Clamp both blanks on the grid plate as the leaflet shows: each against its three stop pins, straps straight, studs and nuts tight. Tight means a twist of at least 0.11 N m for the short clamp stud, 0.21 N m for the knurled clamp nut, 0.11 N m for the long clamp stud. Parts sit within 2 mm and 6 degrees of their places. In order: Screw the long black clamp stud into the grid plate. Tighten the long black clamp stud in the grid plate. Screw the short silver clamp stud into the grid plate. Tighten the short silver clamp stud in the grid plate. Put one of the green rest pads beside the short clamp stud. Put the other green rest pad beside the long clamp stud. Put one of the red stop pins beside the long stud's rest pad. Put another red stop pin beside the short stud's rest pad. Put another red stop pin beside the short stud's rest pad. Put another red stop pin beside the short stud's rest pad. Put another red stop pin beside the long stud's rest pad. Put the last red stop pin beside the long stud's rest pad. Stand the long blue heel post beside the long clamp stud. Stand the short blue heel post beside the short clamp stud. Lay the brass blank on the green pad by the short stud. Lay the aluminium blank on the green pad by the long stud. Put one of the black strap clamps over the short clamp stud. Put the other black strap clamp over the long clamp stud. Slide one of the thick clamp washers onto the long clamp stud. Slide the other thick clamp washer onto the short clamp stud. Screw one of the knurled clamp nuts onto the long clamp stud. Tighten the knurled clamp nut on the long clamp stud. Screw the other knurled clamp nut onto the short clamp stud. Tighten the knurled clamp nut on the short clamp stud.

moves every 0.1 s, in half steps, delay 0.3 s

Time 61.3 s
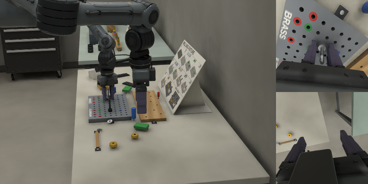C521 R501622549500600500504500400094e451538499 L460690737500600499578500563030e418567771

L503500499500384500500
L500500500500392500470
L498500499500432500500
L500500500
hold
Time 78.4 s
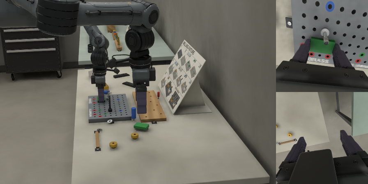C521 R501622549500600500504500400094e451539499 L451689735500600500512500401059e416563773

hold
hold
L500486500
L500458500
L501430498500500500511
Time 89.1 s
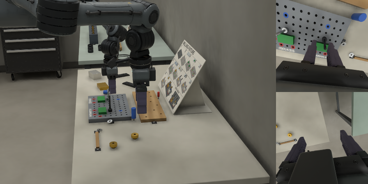C521 R501622549500600500504500400094e451539499 L473669705500600500522500402030e439568763

L595534538500486500500
L582532532500486500500
L561528523501490498500
L533524515501494498500
L513518506
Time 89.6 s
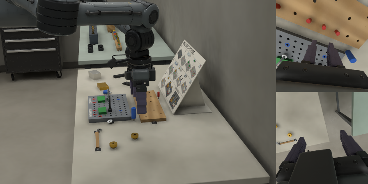C521 R501622549500600500504500400094e451539499 L500679716499600500536500407030e449571755

L502512501
hold
hold
L500502500
L500514500
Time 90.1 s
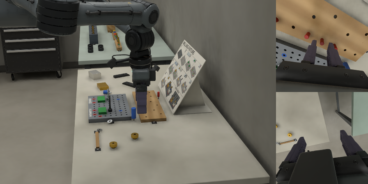C521 R501622549500600500504500400094e451539499 L503682717500600500537500407030e451573751

L500526500
L500528500
L498524499
L498514499
L500504500
hold
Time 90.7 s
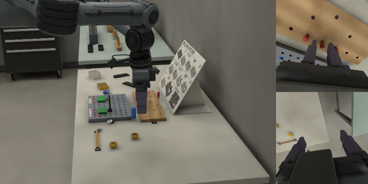C521 R501622549500600500504500400094e451539499 L503688717500600500537500407030e451576749

L502500501500500500470
L500500500
hold
hold
hold
hold
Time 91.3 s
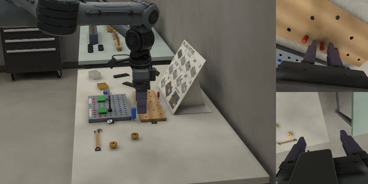C521 R501622549500600500504500400094e451539499 L503688717500600500537500407019e451576749

hold
hold
L497470501
L488442497e492468533
L452450490
L415472480
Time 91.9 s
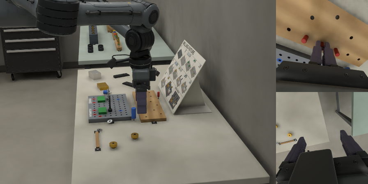C521 R501622549500600500504500400094e451539499 L503688717500600500537500407011e451575750

L395486474
L395488474
L397488475
L397488475
L396488477
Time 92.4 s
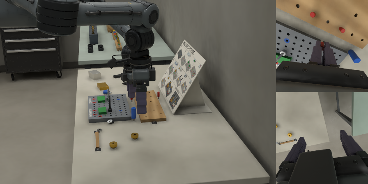C521 R501622549500600500504500400094e451539499 L484678713500600500537500407011e440570761

L397490478
L403498477
L413510479
L442528486
L476540494
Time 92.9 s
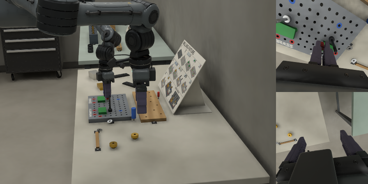C521 R501622549500600500504500400094e451539499 L456674706500600500537500407011e428568767

L494532498
L498518499
L500508500
hold
hold
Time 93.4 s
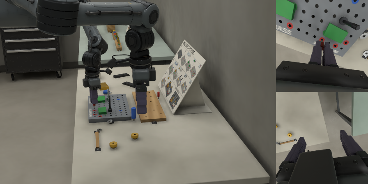C521 R501622549500600500504500400094e451539499 L445682703500600500537500407011e425572766

hold
L502502501
L503506502
L503508502
L502510501
L500512500
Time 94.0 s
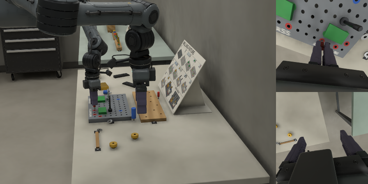C521 R501622549500600500504500400094e451539499 L445683703500600500537500407011e425572766

L500500500
hold
hold
hold
hold
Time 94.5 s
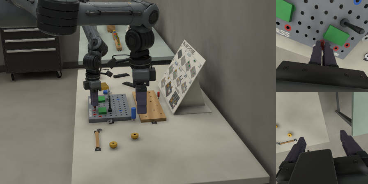C521 R501622549500600500504500400094e451539499 L446684704500600500537500407010e425573766

hold
hold
L500502500
L500504500
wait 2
L500506500
hold
L500504500
L501504498
L499504497
L498504499
L497506501
hold
L499504502
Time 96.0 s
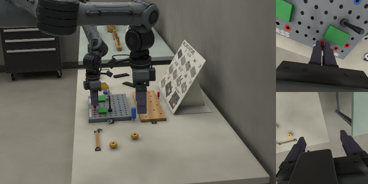C521 R501622549500600500504500400094e451539499 L446684704500600500537500407010e425573766

hold
L501504503
L501506503
L503506502
hold
L503504499
L504504498
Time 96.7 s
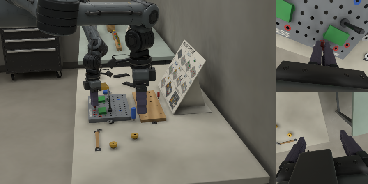C521 R501622549500600500504500400094e451539499 L446684704500600500537500407010e425572766

hold
L502504497
L502504494
hold
L498506496
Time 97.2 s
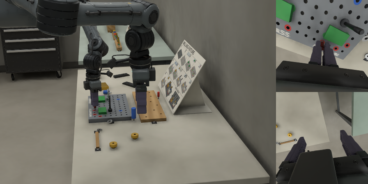C521 R501622549500600500504500400094e451539499 L446684704499600500537501407010e426573765

L494504498
hold
L494506501
L492506504
hold
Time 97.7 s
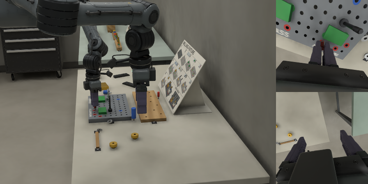C521 R501622549500600500504500400094e451539499 L446684703500600500537500407010e425573766

L493506507
L495506508
L496506509
L499506509
hold
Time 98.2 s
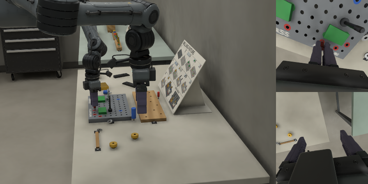C521 R501622549500600500504500400094e451539499 L445684704500600499537499407010e424572766

L502506511
L505506511
L506506506
L504504501
L507504497
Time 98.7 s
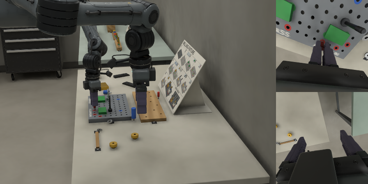C521 R501622549500600500504500400094e451539499 L446684705500600499537500407010e425572766

L506504494
L507504493
L504504491
L501506491
L498504492
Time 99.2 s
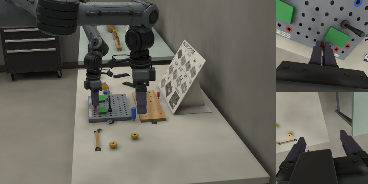C521 R501622549500600500504500400094e451539499 L446684705499600501537501407010e426573766

L496504492
L494506494
L493506496
L491504496
L489504495
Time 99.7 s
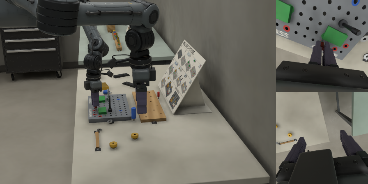C521 R501622549500600500504500400094e451539499 L447684703500600501537501407010e426573765

L492506497
L493506500
L492506502
L492506504
L491506503
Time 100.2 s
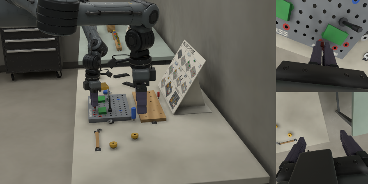C521 R501622549500600500504500400094e451539499 L446684703501600500537500407010e425573765

L491506506
hold
L493506507
L498502503
L499502502
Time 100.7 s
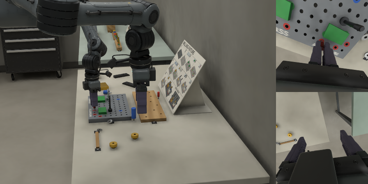C521 R501622549500600500504500400094e451539499 L445684703500600500537500407011e424573766

L499504502
L499506502500500500500
L499508502
L499508502
L500508500500500500500
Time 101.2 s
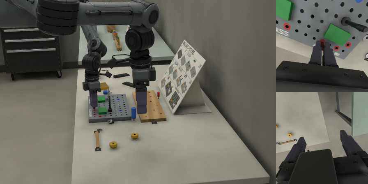C521 R501622549500600500504500400094e451539499 L445685703500600500537500407010e424573766

L500508500
L500506500
L500506500498500499500
L500508500
hold
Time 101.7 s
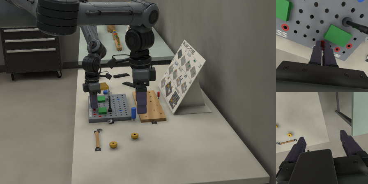C521 R501622549500600500504500400094e451539499 L445687703500600499537499407010e424574765

L500510500
hold
L498508499
L498506499
L498506499502500501500
L500500500500500500500
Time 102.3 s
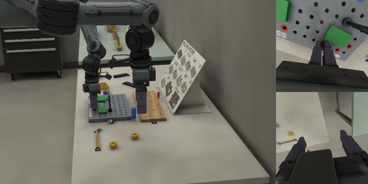C521 R501622549500600500504500400094e451539499 L445688703501600499537498407010e424574765

hold
hold
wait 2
L500500500500500500514
L500500500500500500511
hold
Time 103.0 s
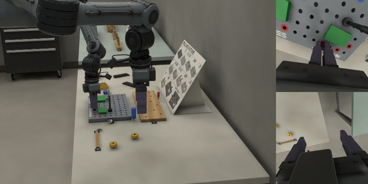C521 R501622549500600500504500400094e451539499 L445687703501600499537498407010e424574765

hold
hold
L503482499
L509454504500500500509
L536456521500496500500
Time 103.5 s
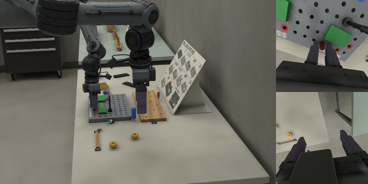C521 R501622549500600500504500400094e451539499 L445687703501600499537498407021e424574765

L569480541500492500500
L590496549502492501500
L596500554502492501500
L595502553500492500500
L594502554500492500500
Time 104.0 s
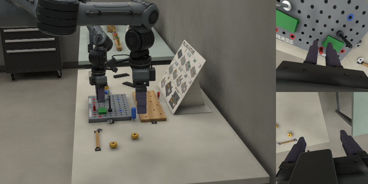C521 R501622549500600500504500400094e451539499 L458680711501600499541499409030e427569767

L594502554500490500500
L595502553502490501500
L593502552502492501500
L595500553500492500500
L594500554500492500500
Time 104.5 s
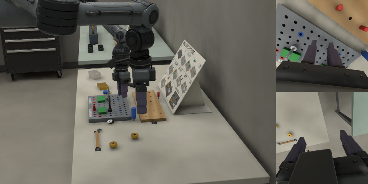C521 R501622549500600500504500400094e451539499 L484681726500600499549499413030e436569764

L595500553501490498500
L595502553503490499500
L594502554502492501500
L582502547500494500500
L564502537501494498500
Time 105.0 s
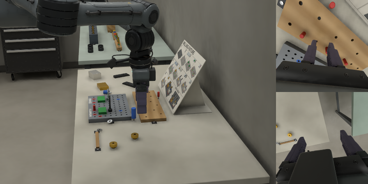C521 R501622549500600500504500400094e451539499 L510681740500600499556500417030e450571754

L538504525503496499500
L517508511503498499500
L502510504
hold
hold
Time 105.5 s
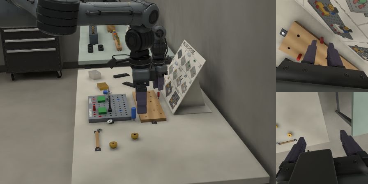C521 R501622549500600500504500400094e451539499 L526682748500600499560500420030e465571738

hold
L500502500
L500514500
L498530499
L496536495e526518438
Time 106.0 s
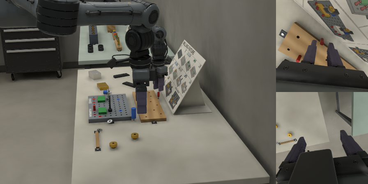C521 R501622549500600500504500400094e451539499 L525683749500600500560500420030e465572737

L499524497e522512440
L506506502e513506466
L505500503e505502489
L501500503e501500498
L500500500500500500470
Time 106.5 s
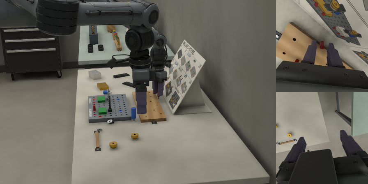C521 R501622549500600500504500400094e451539499 L525689748500600500560500420030e470575724

hold
hold
hold
hold
hold
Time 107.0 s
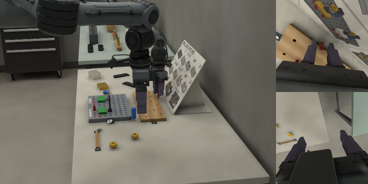C521 R501622549500600500504500400094e451539499 L525689749500600500560500420019e470575724

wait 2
L494486498
L493466500
L496452507500502500500
L474460495499506502500
L446466491500510500500e431486591
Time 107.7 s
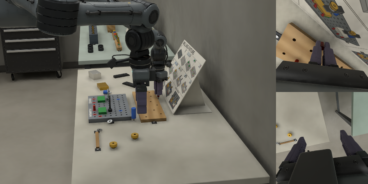C521 R501622549500600500504500400094e451539499 L524687748500600500560500420011e466572736

R497502501 L426470497500512500500e418488588
L415478494498514499500
L407486489497516501500
L398490488499518502500
L400492489499518502500
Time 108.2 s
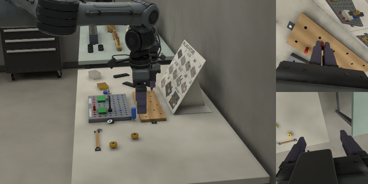C521 R501622549500600500504500400094e451539499 L509676747501600501552500414011e448567758

L400492489497518501500
L400490489498518499500
L400490489500518500500
L400492489499518502500
L401492490499518502500
